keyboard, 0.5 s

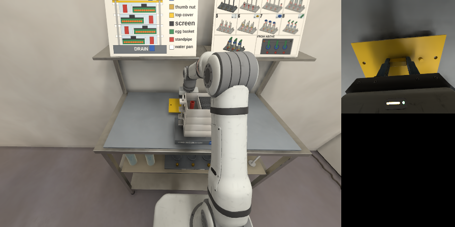R 104 512 642, 0 99 13, 100 0 -1, 45. Base. Head 1 43. Camera 572, 0 68 73, 100 0 0

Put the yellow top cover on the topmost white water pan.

> a4 r1 w2 i1 x10
